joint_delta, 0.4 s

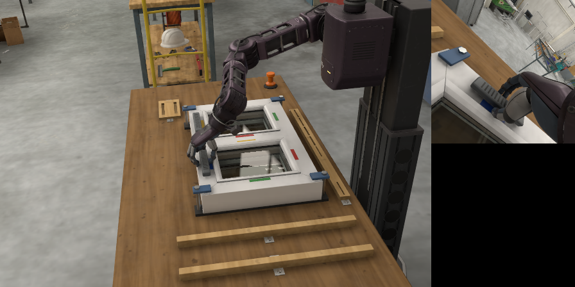R joints 78 -7 -97 71 44 -77 86, 535 166 926, -1 -1 -100, 100 1 -1, 28, tips 13 19 104, 20 60 105, 6 60 105, -8 35 50, -18 34 46. Torso joints 704. Base. Camera 595 1303 1675, -7 -85 -52, -99 12 -5

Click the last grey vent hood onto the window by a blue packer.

R560510515541551468502502t499499501i500500500m499500500r500500504l501499503 T503 B500500500
